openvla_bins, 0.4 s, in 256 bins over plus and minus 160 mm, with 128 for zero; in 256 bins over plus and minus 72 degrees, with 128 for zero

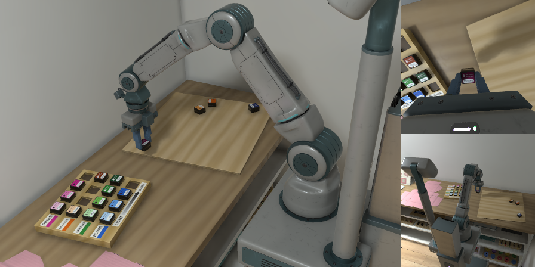R -181 26 1447, 5 84 54, 60 -46 66, 32. Base. Camera 877, -5 -84 -54

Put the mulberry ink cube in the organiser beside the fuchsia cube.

51 156 98 128 113 119 47 128 128 128
